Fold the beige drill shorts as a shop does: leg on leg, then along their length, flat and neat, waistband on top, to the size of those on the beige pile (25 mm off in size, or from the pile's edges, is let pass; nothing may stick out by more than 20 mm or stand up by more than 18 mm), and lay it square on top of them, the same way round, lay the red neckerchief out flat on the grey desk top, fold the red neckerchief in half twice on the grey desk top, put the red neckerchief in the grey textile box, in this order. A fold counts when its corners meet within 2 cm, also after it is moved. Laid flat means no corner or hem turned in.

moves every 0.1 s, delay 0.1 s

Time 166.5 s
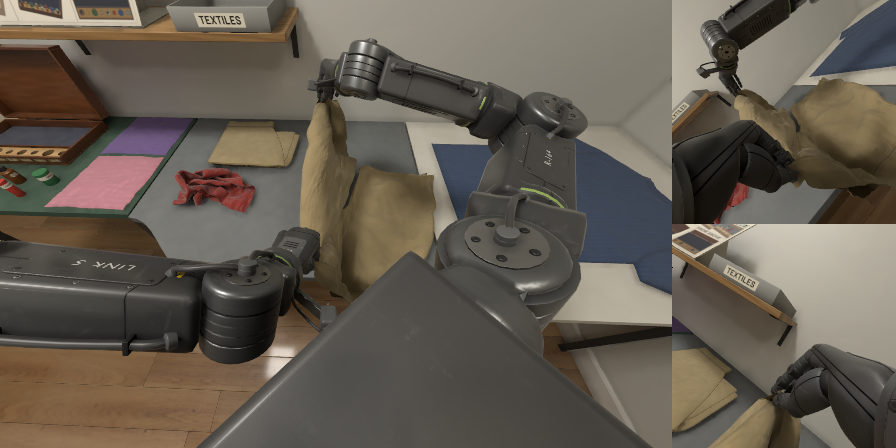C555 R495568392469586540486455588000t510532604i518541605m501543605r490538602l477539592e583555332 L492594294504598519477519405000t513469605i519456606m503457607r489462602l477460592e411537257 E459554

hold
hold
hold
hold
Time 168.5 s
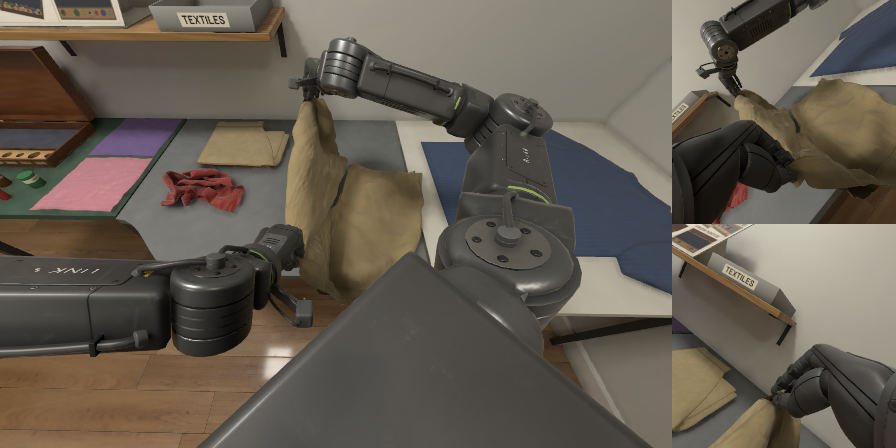C555 R485568393469587539484455588000t510532604i518541605m501543605r490538602l477539592e575558337 L484594296504598519478519404000t513469605i519456606m503457607r489462602l477460592e405537251 E459554

R476498502 L480500501500498500500e486498483 B488493494
R473498502501499500500 L478500501 B488492493
R472499502501498500500 L476500501500498500500 B487491493
R472499502 L477499501 B487491493
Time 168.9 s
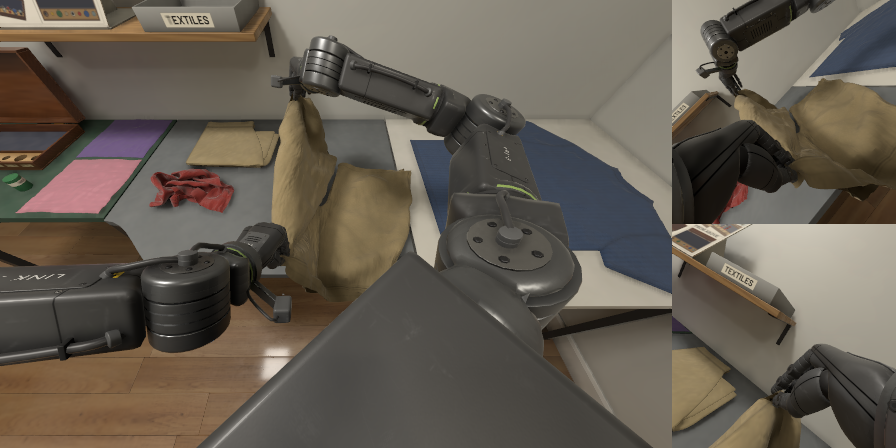C555 R476568395468587538483455588000t510532604i518541605m501543605r490538602l477539592e567560340 L477594297504598519480519404000t513469605i519456606m503457607r489462602l477460592e400537246 E459554

R471499502500498501500 L476499501500498500500 B487491493
R470498501 L475500501 B486491493
R469499501501498500500 L474500501500498500500 B486491492
R469498501501498500500 L474500501500498500500 B486491492
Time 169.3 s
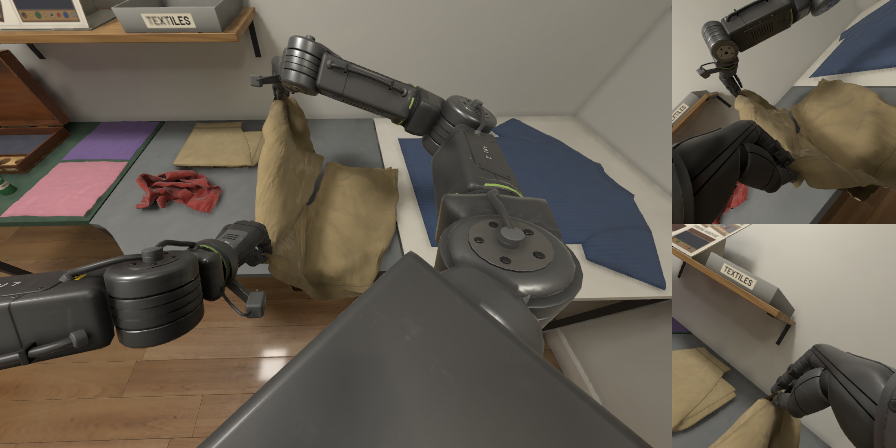C555 R466568396467587537481455587000t510532604i518541605m501543605r490538602l477539592e557561343 L469594298504598519482519403000t513469605i519456606m503457607r489462602l477460592e395537238 E459554

R469498501501498500500 L474499501500498500500 B486491492
R468499501500498500500 L474500501500498500500e490497478 B485491492
R468499500501498500500 L474499500500498500500 B485491492
R469498500501498500500 L474499500500498500500 B486491493
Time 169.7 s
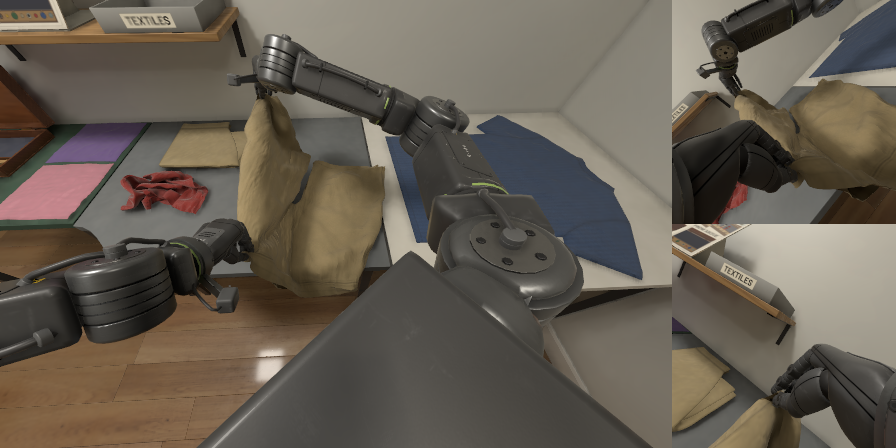C555 R454568397466587537479455587000t510532604i518541605m501543605r490538602l477539592e545562344 L459594299503598519485519403000t513469605i519456606m503457607r489462602l477460592e391537229 E459554

R470498500 L475499500500498500500 B487491493
R470499501500498500500 L475500501 B487491493
R471499501 L475500500500498500500 B487491493
R473499500501498501500 L477500500 B487492493
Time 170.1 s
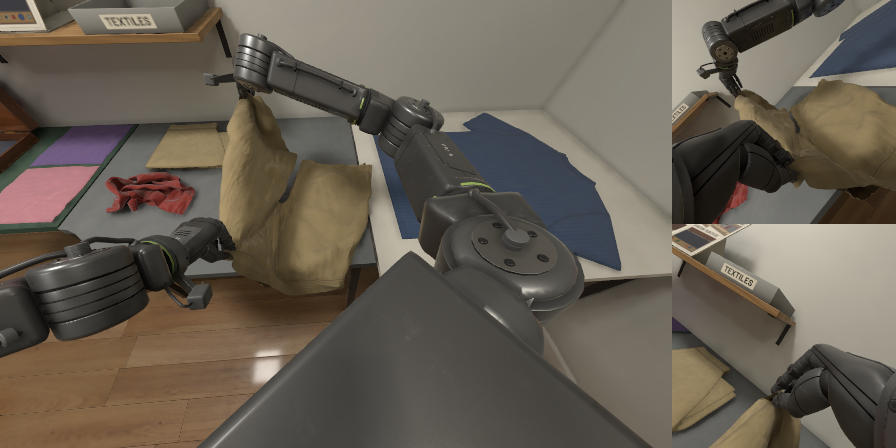C555 R443568397465587536477455586000t510532604i518541605m501543605r490538602l477539592e535562344 L450594300503598519487519403000t513469605i519456606m503457607r489462602l477460592e389537222 E459554

R475498499 L478499499500498501500 B488492493
R475498499501499500500 L479499499 B488493494
R476499500500499500500 L480500500500498500500 B489493494
R478499500500499500500 L481500499 B490493495
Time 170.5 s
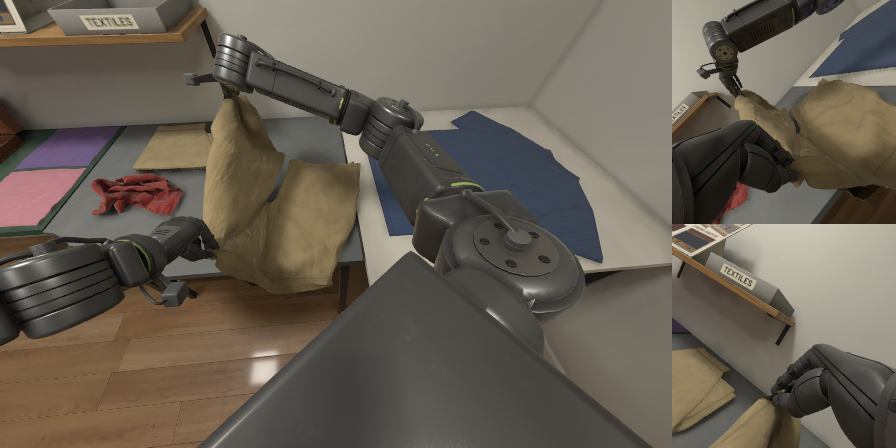C555 R434568398464586536476454586000t510532604i518541605m501543605r490538602l477539592e527562344 L444594300502598519488519403000t513469605i519456606m503457607r489462602l477460592e387537218 E459554

R480499499 L483500499 B491494495
R482499499501499500500 L485500499500499500500 B492495496
R484498499501498500500 L486500499 B493495496
R486498499 L487500499500499500500e501496495 B493496496
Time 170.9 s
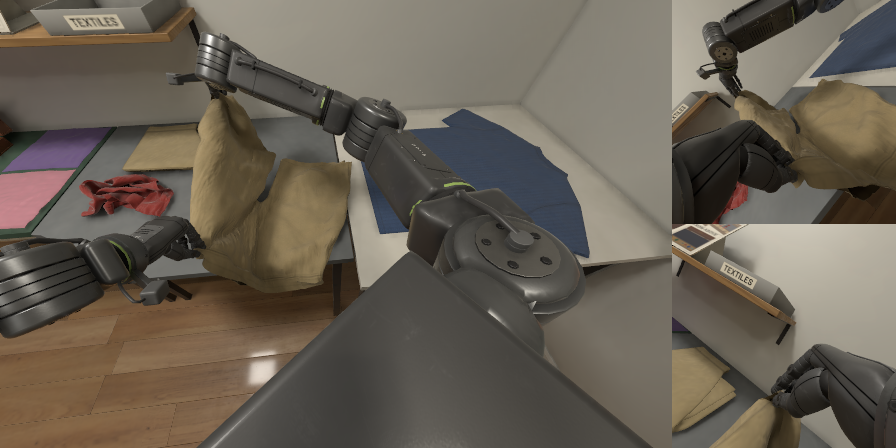C555 R427568398464587535475455586000t510532604i518541605m501543605r490538602l477539592e520561343 L438594301502598519490520402000t513469605i519456606m503457607r489462602l477460592e386537214 E459554

R489499500 L490499499e500496494 B494497497
R491498499 L492499499499499500500 B496497498
R492498499 L493499498 B497497498
R494500500 L495500499
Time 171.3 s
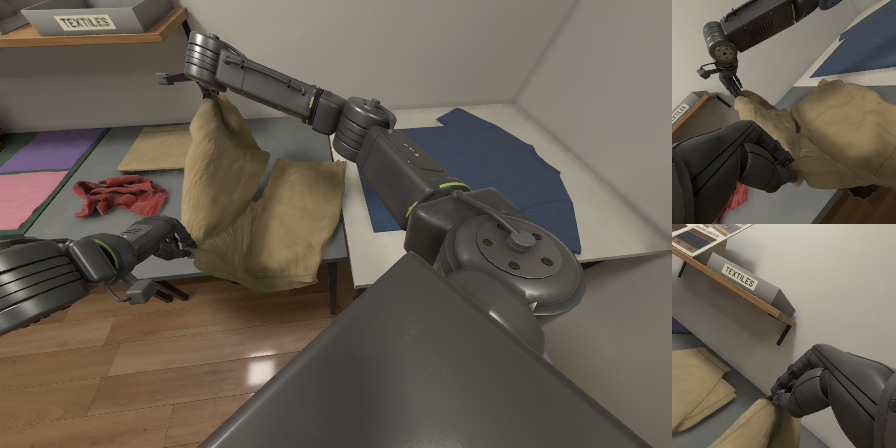C555 R422568398464586535473455585000t510532604i518541605m501543605r490538602l477539592e515560342 L434594301502598519491519402000t513469605i519456606m503457607r489462602l477460592e386536212 E459554

L498500499500499500500 B498499499
hold
R501498499
hold
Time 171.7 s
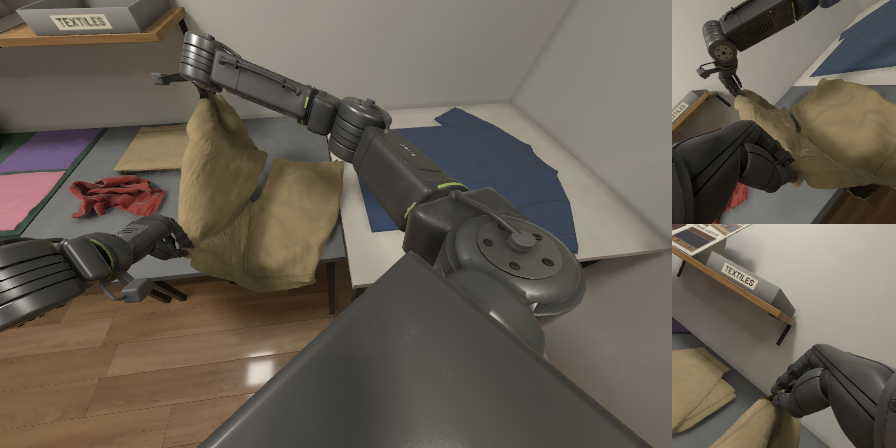C555 R421568398464586535473454585000t510532604i518541605m501543606r490538602l477539592e514560341 L433594301502598519491519402000t513469605i519456606m503457607r489462602l477460592e386536211 E459554

hold
hold
hold
R501499499 L501499499
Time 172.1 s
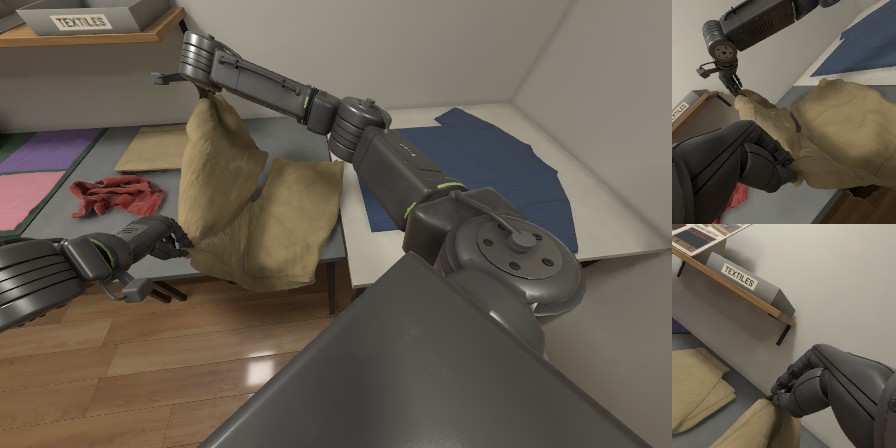C555 R421568398464586535473454585000t510532604i518541605m501543606r490538602l477539592e514560341 L432594301502598519492519402000t513469605i519456606m503457607r489462602l477460592e386536211 E459554

R501499499
E501500
E515500
E538500
E558500
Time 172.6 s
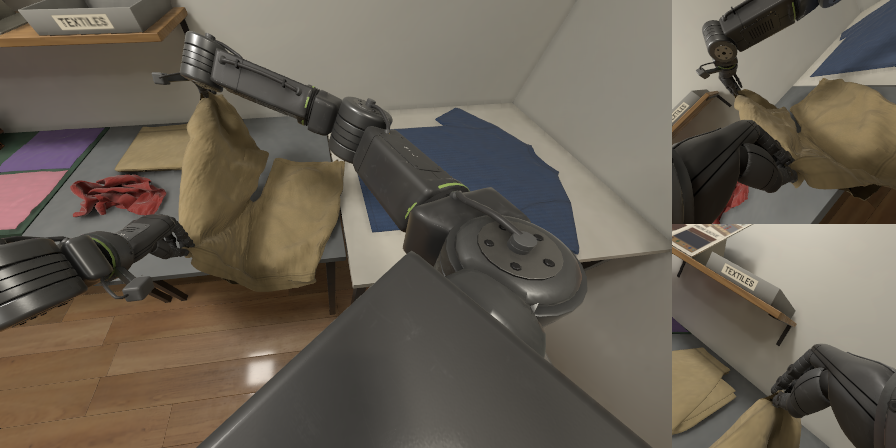C555 R425568400465586536476454586000t510532604i518541605m501543606r490538602l477539592e517560340 L435594303503598519489519403000t513469605i519456606m503457607r489462602l477460592e385536215 E460554

E560500
E542500
hold
hold
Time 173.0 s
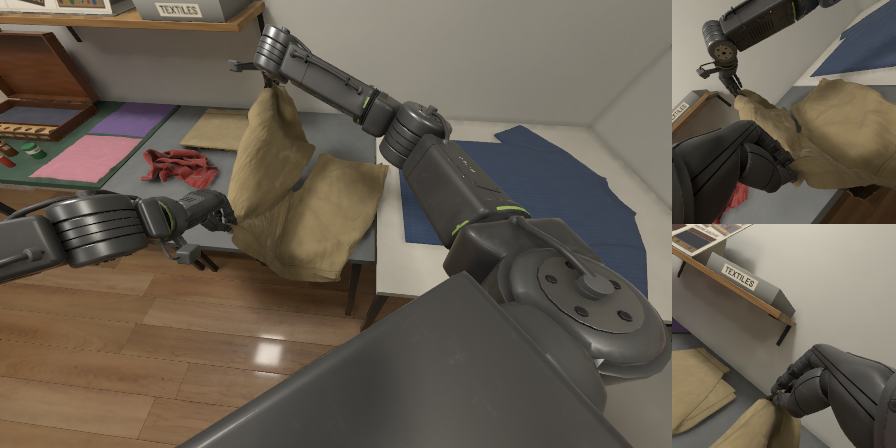C555 R465568413474586543495454589000t510532604i518541605m501543606r490538602l477539592e541560334 L452594316507598518467519407000t513469605i519456606m503457607r489462602l477460592e384536241 E473554

hold
hold
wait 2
R510498496501499501500 L506498497
R519496493 L511497496
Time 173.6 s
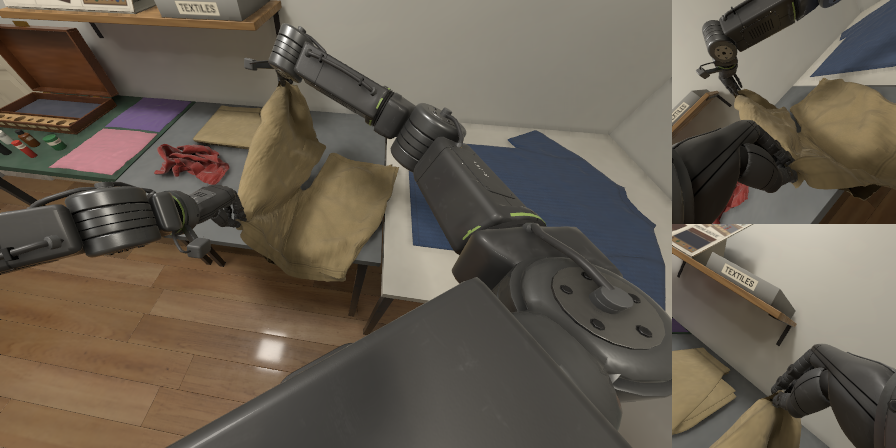C555 R468568413474586543497454589000t510532604i518541605m501543606r490538602l477539592e543560334 L454594317507598518466519408000t513469605i519456606m503457607r489462602l477460592e385536243 E474554

R526496491501498502500 L516497495501501500500
R529496491501498502500 L517497495
R530497491501498503500i497481490 L518497494
R530497491501498503500 L518497494500501500500
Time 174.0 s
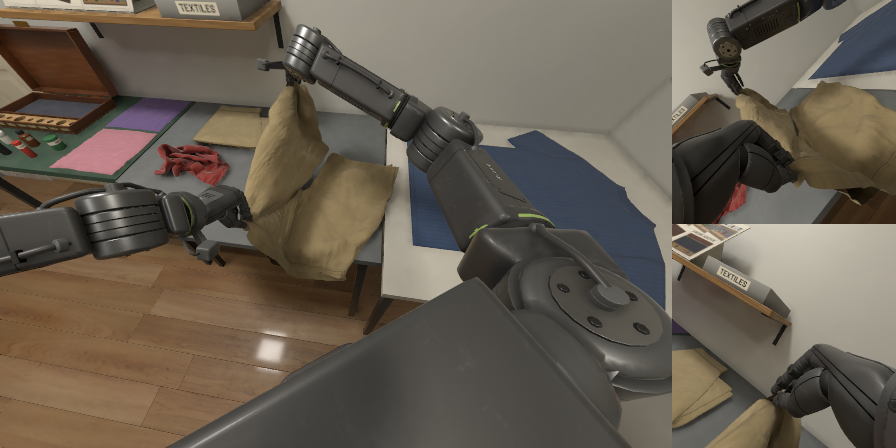C555 R475567411472585544496453588000t510532604i518541605m501543606r490538602l477539592e551562334 L458593316507598518465520408000t513469605i519456606m503457607r489462602l477460592e386536245 E474554

R531497490501498503500 L519498494
R533499490t508535480m503489494 L519499494500501500500
R534499490500499502500 L520500494500502500500
R535501490500499502500 L521500494
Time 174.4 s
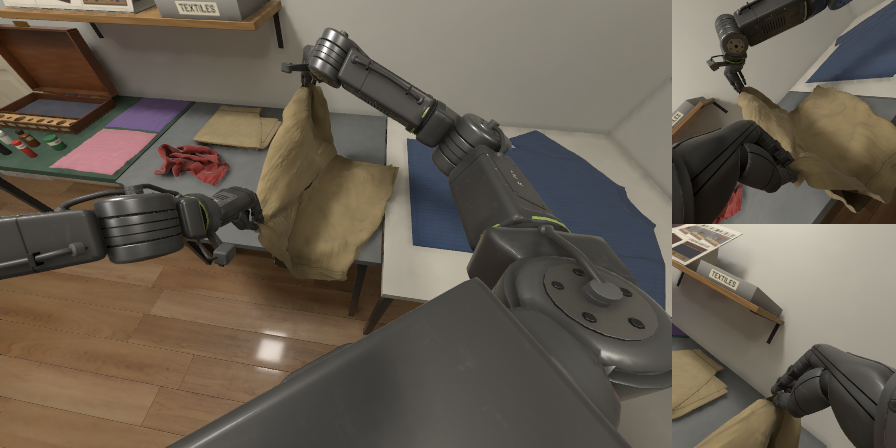C555 R485566408468584545496452588000t510532604i518541605m502543606r490538602l477539592e563564332 L464592314507598518464520409000t513469605i519456606m503457607r489462602l477460592e388536250 E474554

R535503491499498503500e536499489 L521502494
R536506491499498503500 L521503494500501500500
R537509491498499503500t507536480 L522506494e511503518
R537512491498499503500 L522507494499502500500e515501519
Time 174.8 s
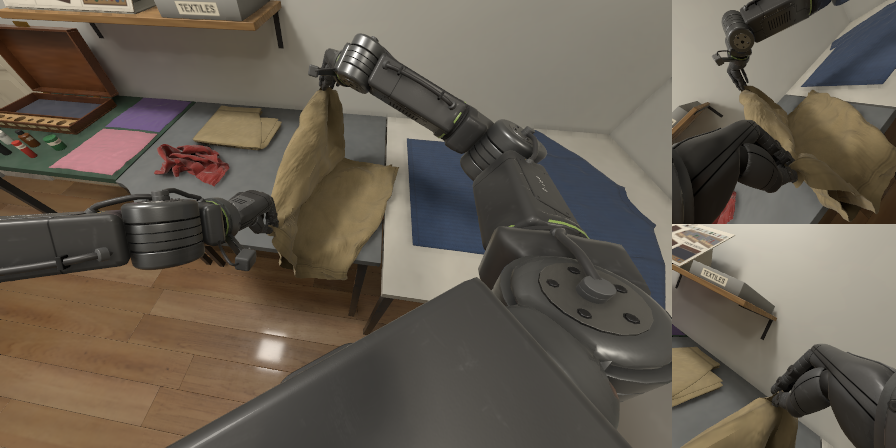C555 R497568405465583544496452588000t511532604i518540605m506544606r490538602l477539592e576564328 L472593313507598518463520409000t513469605i519456606m503457607r489462602l477460592e391537255 E474554

R538515491498499503500 L522509494
R537517491497499502500 L521510494499502500500
R536517491497499502500 L521510494
R535518491497500503500 L520510495499501500500
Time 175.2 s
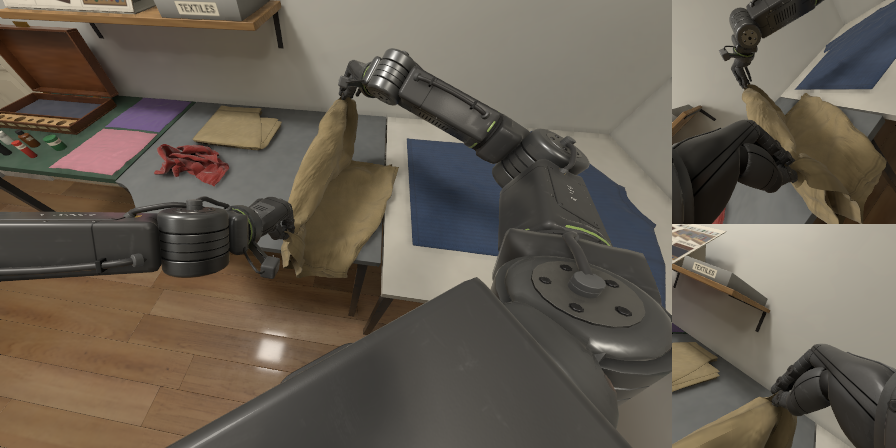C555 R510573403461582541497454589000t511532605i519541605m506544606r490538602l477539592e588565322 L479596311507598517461519410000t513469605i519456606m503457607r489462602l477460592e396538262 E474554

R534519491497500503500 L520511495499501501500
R533520492496500503500 L519512495499502501500
R532522492496500503500 L519513494499502501500
R531523493495500503500 L518514494498502500500
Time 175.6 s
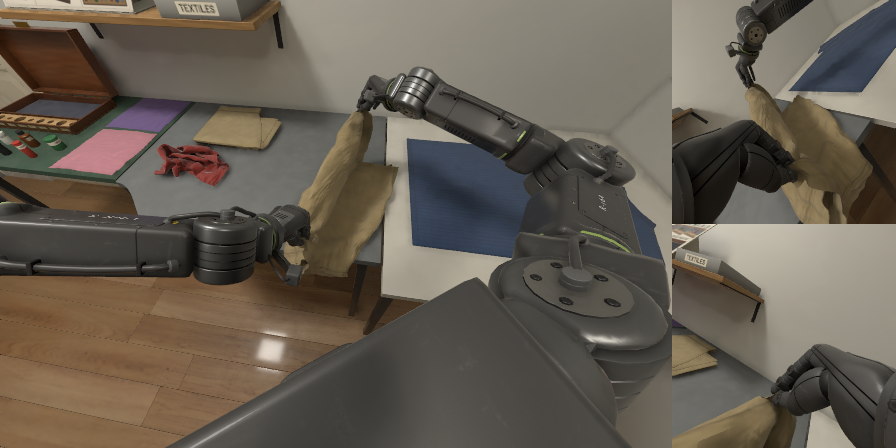C555 R523581400458583538498458591000t511532605i519541605m506544606r490538602l477539592e600563312 L487601310507599516459517410000t513469605i519456606m503457607r489462602l477460592e403542270 E474554

R529524493495500502500 L517515494498501500500
R528525493495501502500 L516515495498501500500
R526525494495501502500 L515516495499501501500
R524525494495501503500 L514515496499502501500e514509511
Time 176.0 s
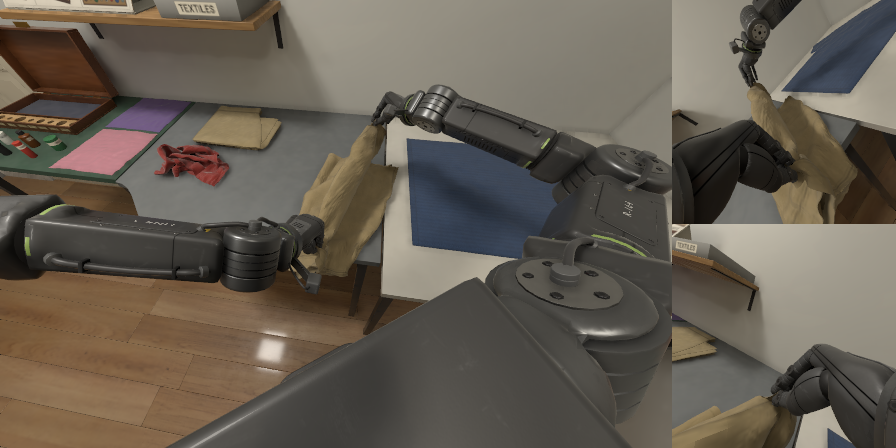C555 R532588398456583534500463593000t511532605i519541605m506544606r490538602l477539592e605562308 L493606308507599513458515410000t513469605i519456606m503457607r489462602l477460592e407546273 E474554

R522525494495501503500 L513515496e513508510
R521525494495501503500 L512515496498501501500
R518525495495501502500 L511515496498501501500
R517524496495501502500 L510515497498501501500
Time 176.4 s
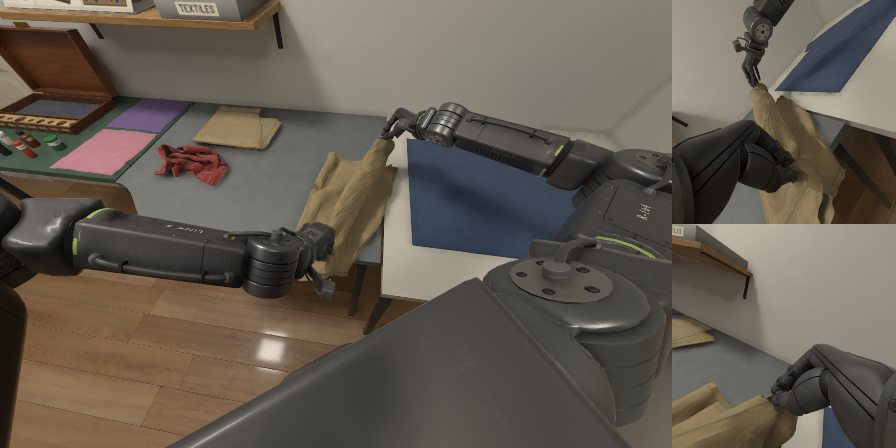C555 R541599396452583528503469595000t511532605i519541605m506544606r490538602l477539592e609560303 L498612307505599511456513411000t513469605i519456606m503457607r489462602l477460592e413550278 E474554

R515524496495501502500 L509515497
R514524496495501502500 L508514497499501500500
R513523496496501502500 L507514497499501500500
R511521496496501502500 L506512497498501500500
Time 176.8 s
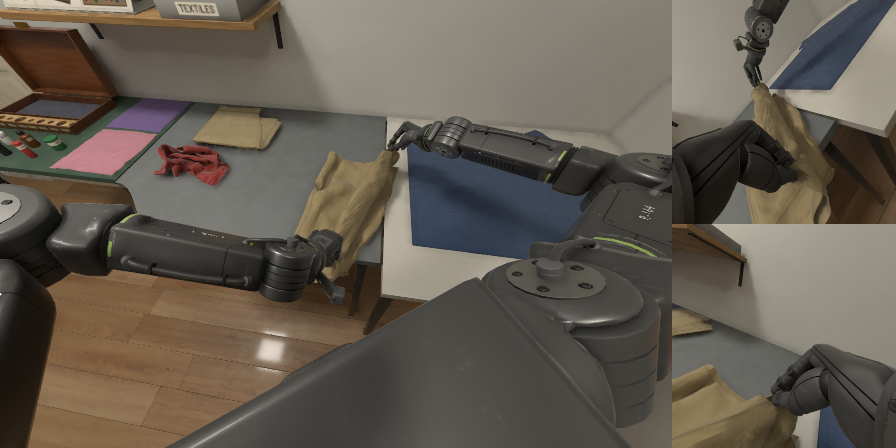C555 R546607395451584524504475597000t511532605i519541605m507544606r490538602l477539592e610560302 L501617306505599510455511411000t513469605i519456606m503457607r489462602l477460592e416553280 E474554

R508514497 L504509497
R504507498 L502504498
hold
hold
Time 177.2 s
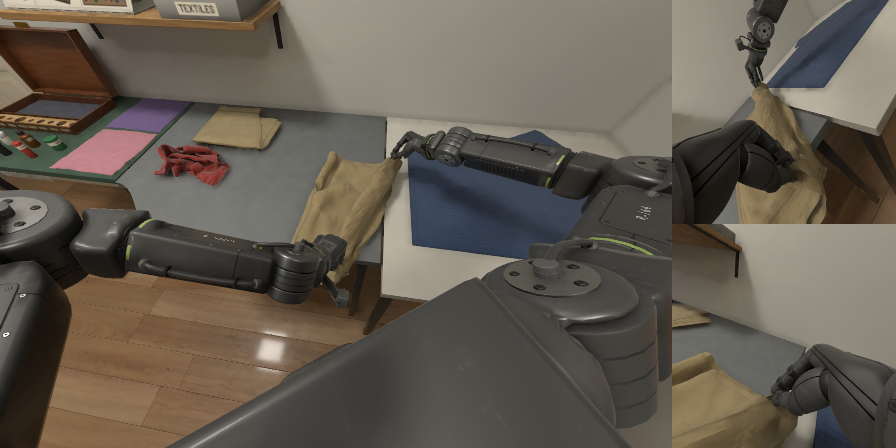C555 R549613394449583522506478597000t511532605i519541605m507544606r490538602l477539592e610561302 L503621306505600508454509411000t513469605i519456606m503457607r489462602l477460592e417556280 E474554

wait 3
R499498499
hold
hold
R499498498
hold
hold
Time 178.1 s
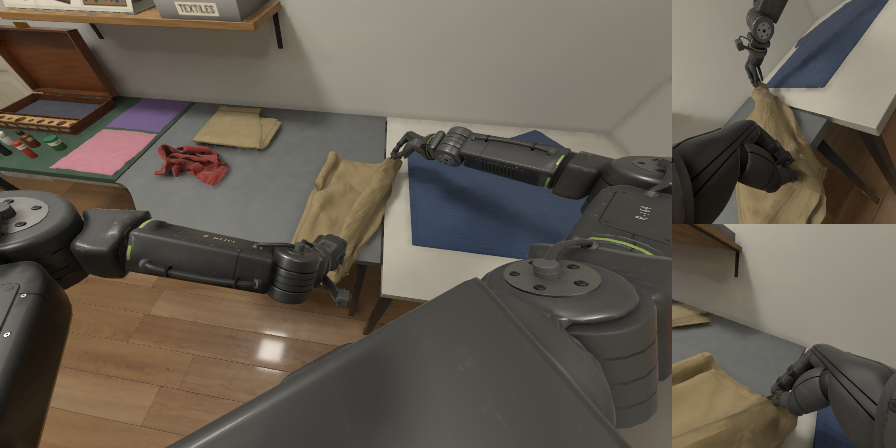C555 R549613394450584522506478597000t511532605i519541605m507544606r490538602l477539592e610561302 L503621306505600508454509411000t513469605i519456606m503457607r489462602l477460592e417556280 E474554

R494492499501500499500 L496495499
R488486500503500498500 L493491500501500500500
R482480501504500498500 L490488501
R480479501504499498500 L488487501501500500500e490488495
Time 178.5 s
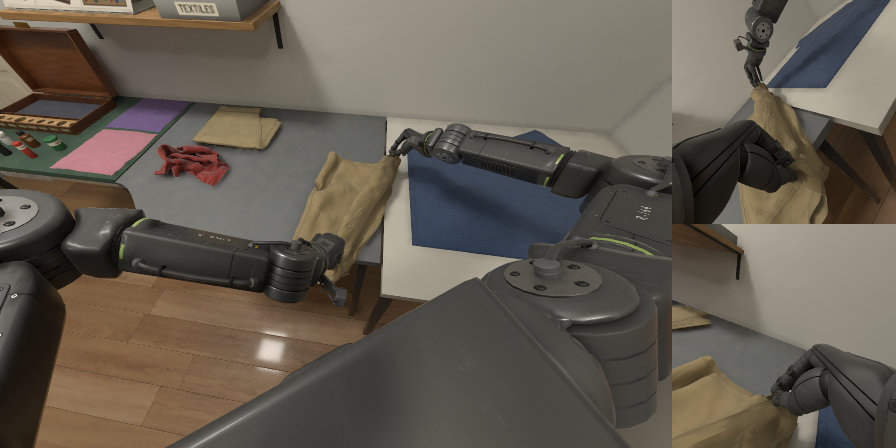C555 R546610395451584523505476597000t511532605i519541605m507544606r490538602l477539592e610561302 L501619306505600509454510412000t513469605i519456606m503457607r489462602l477460592e416555280 E474554

R478477501504499498500 L487487501501500500500e491485494
R477477501504499497500 L487486501
R477476502504500497500 L486486502501499500500
R475476502504500497500 L486486502
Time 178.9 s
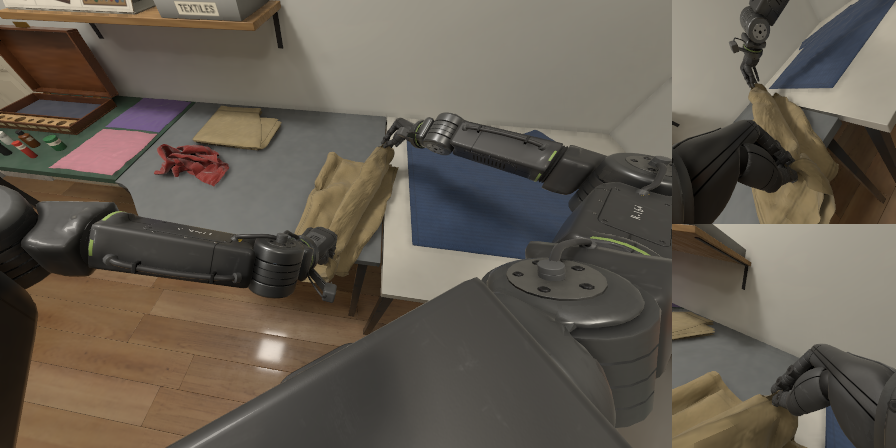C555 R538601396453584527504471596000t511533605i519541605m507544606r490538602l477539592e607562305 L496614307505599510455511411000t513469605i519456606m503457607r489462602l477460592e411549277 E474554

R474476502504500497500 L485486502501499499500
R473476502505500497500e486503515 L484486502
R472475503505500497500 L483486502502500499500
R471475503504499497500 L483485502
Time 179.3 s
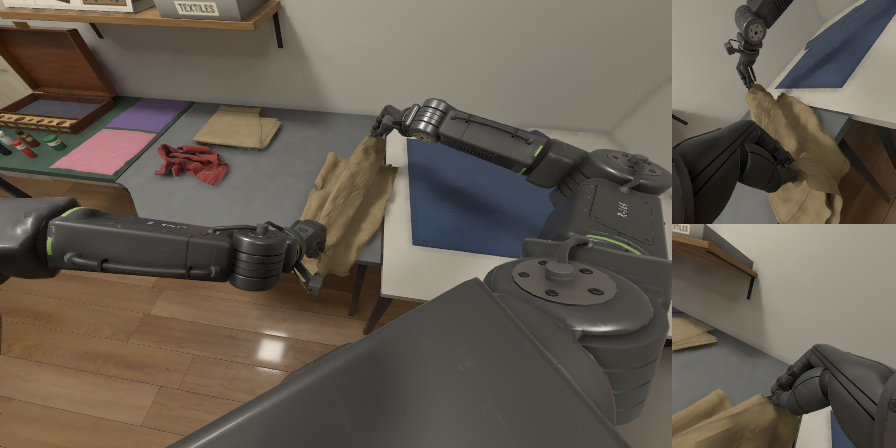C555 R530594397456584531503467594000t511533605i519541605m507544606r490538602l477539592e604564308 L492610308505599511456512411000t513469605i519456606m503457607r489462602l477460592e408547274 E474554

R470475503504499497500 L483485502502499500500
R470476504504499497500 L482486503
R469476504504500497500 L481486503501499500500
R468477504503500497500 L480486503501499499500
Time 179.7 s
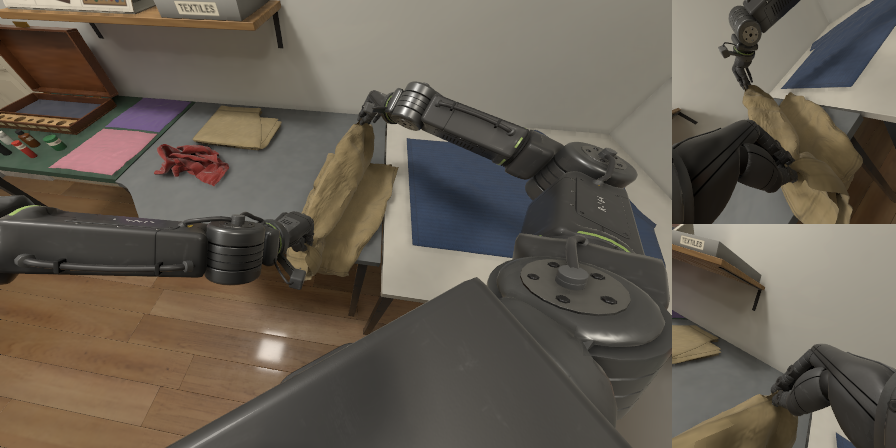C555 R520586399459585534500462593000t511533605i519541605m507544606r490538602l477539592e598565314 L486605310506599513456514411000t513469605i519456606m503457607r489462602l477460592e402543269 E474554

R467476504503500496500m498487493 L480486502502499499500
R466475505503500496500 L480486502502499499500e485489482
R466474505503500496500 L480486502502499499500e487488482
R466475505503500497500i497480489 L479485503502498499500
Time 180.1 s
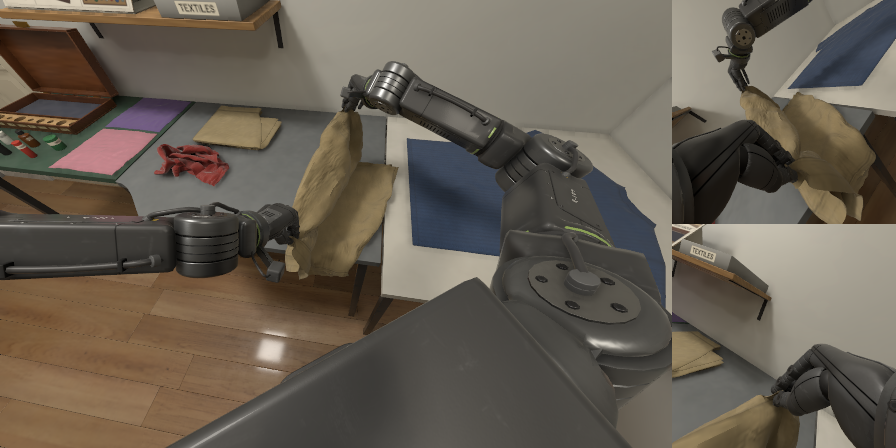C555 R507577402464585538498459591000t509533604i518541605m501544606r490538602l477539592e586566323 L478599311507599515458517411000t513469605i519456606m503457607r489462602l477460592e396538262 E474554

R466476505503500497500 L479486503
R465478505503500497500 L479487503502498500500
R466480506503500497500 L479489503
R466484506503499498500 L479490503501498499500
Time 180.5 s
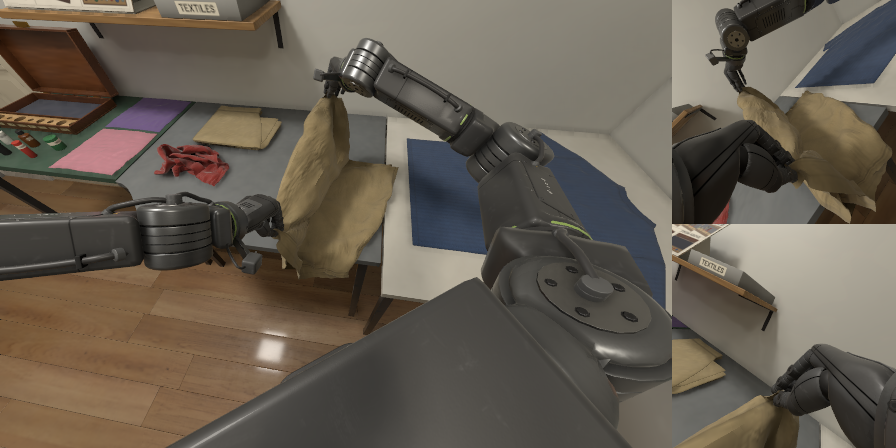C555 R497570404467585540497457590000t509533604i518541605m501544606r490538602l477539592e577565328 L472595313507598517460519410000t513469605i519456606m503457607r489462602l477460592e392536257 E474554

R467488506 L479493503
R467492505502500499500 L479495503501498500500
R467495505502500499500 L479498503
R468498505e468496506 L479499503501498500500
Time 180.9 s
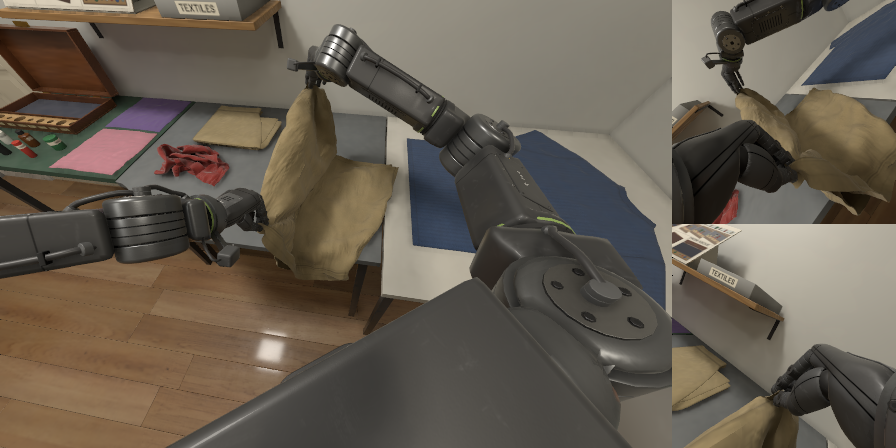C555 R484566407468585542495455589000t509533604i518541605m501544606r490538602l477539592e562563332 L464593315507598519462520410000t513469605i519456606m503457607r489462602l477460592e388535249 E474554

R469499505502500500500e469495505 L479500503500498500500
R470499505 L480500503500498500500
R471501504502500501500 L481501503500498500500
R472501504 L481501503500498500500
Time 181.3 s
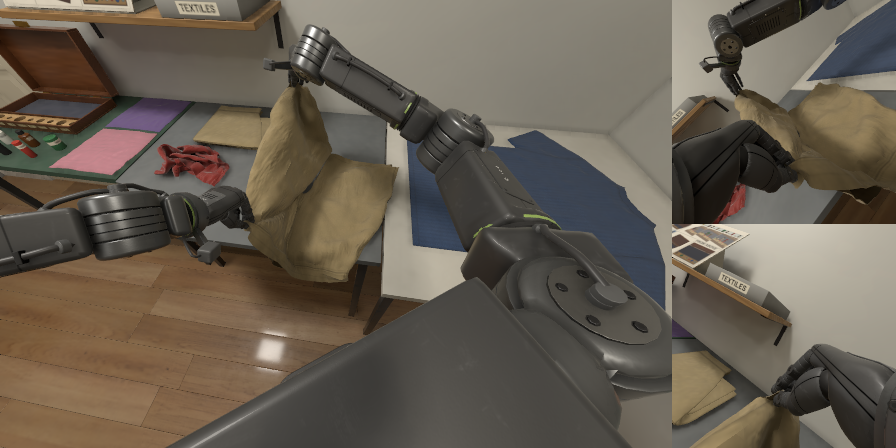C555 R474566409468585543495454589000t509533604i518541605m501544606r490538602l477539592e554562334 L457593316507598519464520409000t513469605i519456606m503457607r489462602l477460592e386535245 E474554

R473502504502500500500 L481502503500498500500e496499490
R476502504 L483502502500498500500
R484502502 L489501501
L495500500
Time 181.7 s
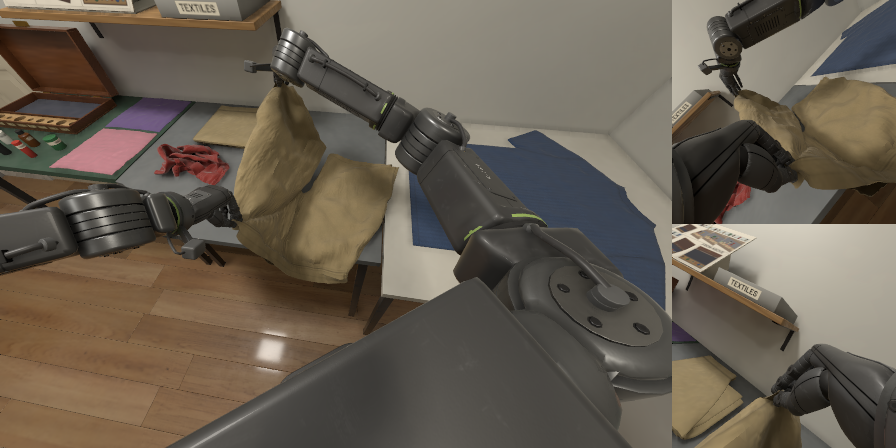C555 R465567411468584544495452588000t509533604i518541605m501544606r490538602l477539592e545562334 L451594317507598519466520408000t513469605i519456606m503457607r489462602l477460592e384535241 E474554

R499499499
hold
hold
hold
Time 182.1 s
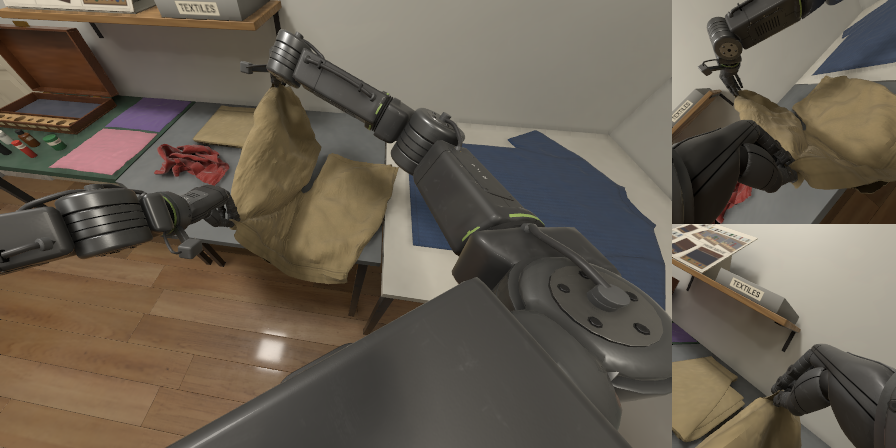C555 R463568411468584544495452588000t509533604i518541605m501544606r490538602l477539592e542562334 L450594318507598519466520408000t513469605i519456606m503457607r489462602l477460592e384535240 E474554

hold
hold
R502499500
hold
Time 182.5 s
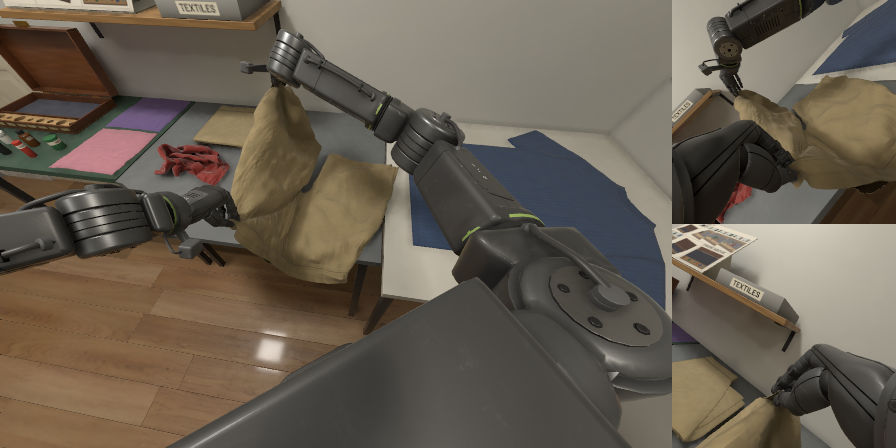C555 R464568411468584544495452588000t509533604i518541605m501544606r490538602l477539592e543562334 L450594318507598519466520408000t513469605i519456606m503457607r489462602l477460592e384535240 E474554

hold
hold
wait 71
R505499498499499504500 L503500499500499503500
R509500497498497508500 L506500499501497505500
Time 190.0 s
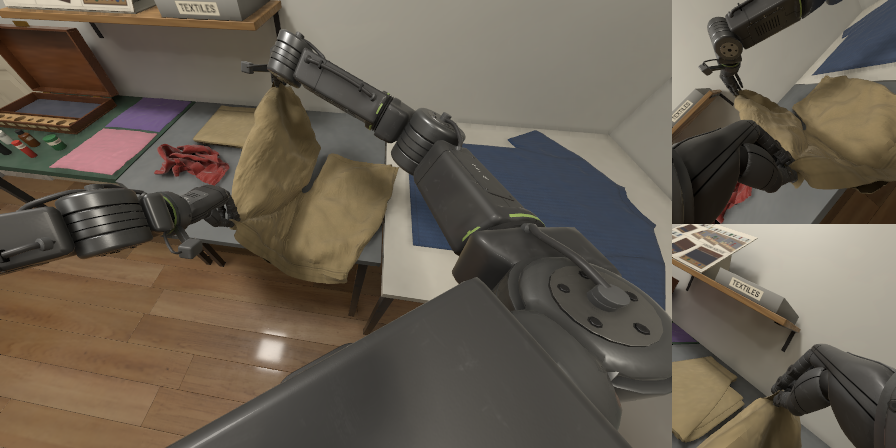C555 R464568411468584544495452588000t509533604i518541605m501544606r490538602l477539592e543562334 L450594318506598519466520408000t513469605i519456606m503457607r489462602l477460592e384535241 E474554

R512500497497496510500 L509500499502497507500
R514500497497495511500 L511500498502497507500
R513500496497495512500 L511500498502498508500
R514501496497495513500 L510500498503498508500
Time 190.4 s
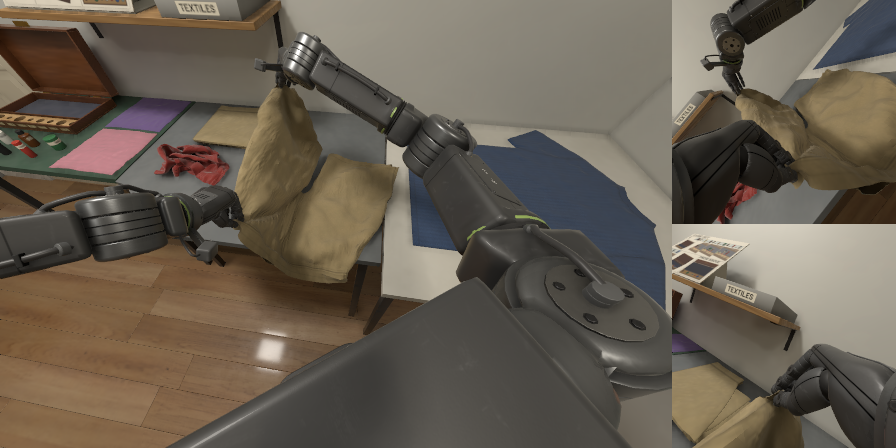C555 R467568410456581539497455589000t509533604i518541605m501544606r490538602l477539592e549564334 L452595317498598521468519407000t513469605i519456606m503457607r489462602l477460592e385535244 E474554

R515502496496495514500 L510501498503498508500
R516502497496495514500 L511501498503499508500
R516503496496495515500 L512502498503499509500
R516503496497495515500e523510494 L512502498504500509500
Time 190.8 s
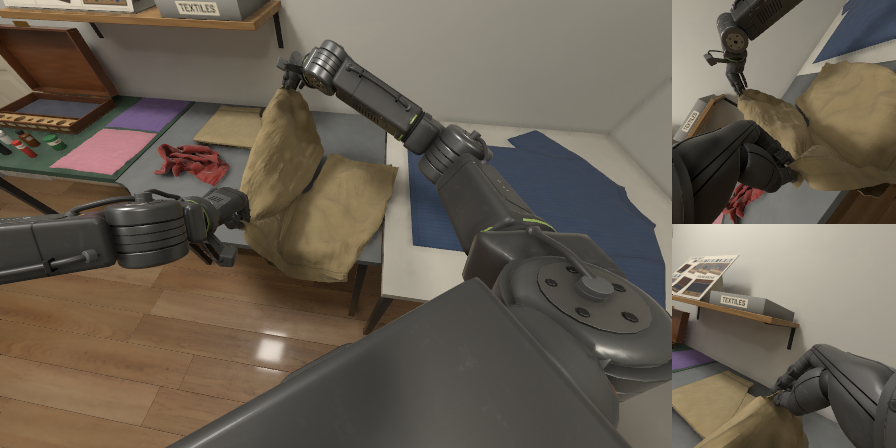C555 R472568409441574533499458591000t509533604i518541605m501544606r490538602l477539592e557569332 L455595317488596524468519407000t513469605i519456606m503457607r489462602l477460592e389534250 E474554

R517504496497495516500e524510493 L512502498504500510500
R517504496497495517500 L511502497504501510500
R518506495496494519500 L512503497505503510500
R518507495496494520500 L512504497506505511500
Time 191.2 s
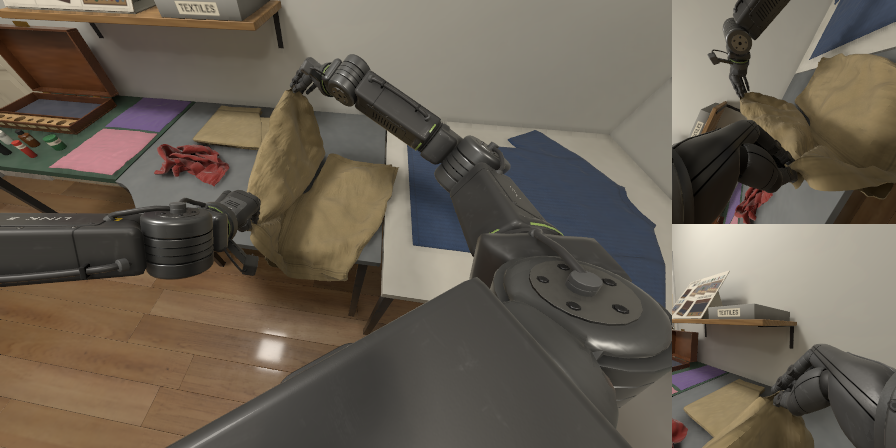C555 R477570408425561526501462592000t509533604i518541605m501544606r490538602l477539592e565572330 L459596317476593529465520408000t513469605i519456606m503457607r489462602l477460592e393534257 E474554

R518509495496494521500 L512505496506508512500e514499516
R518511495497495522500 L512506496506509512500e514499515
R519512495497495521500 L512507496506509511500e512500514
R518513495497495518500 L512508496505509510500e513502514
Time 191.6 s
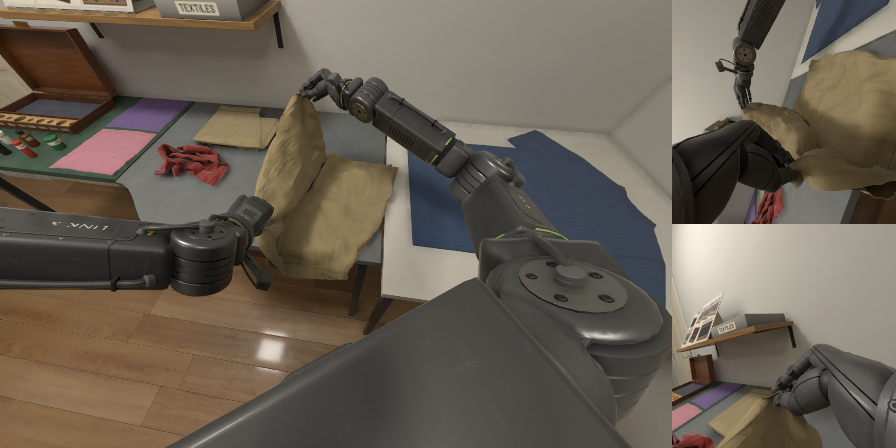C555 R483573406411541518504467594000t509533604i518541605m501544606r490538602l477539592e573577326 L463598317467586538454521414000t513468605i519456606m503457607r489462602l477460592e398533263 E474554

R519513495497496514500 L512508496504507508500e513503514
R519513495497498509500 L512508495502505506500
R519513494498499505500 L511508496501503503500
R518513494498499503500 L511508496501502502500
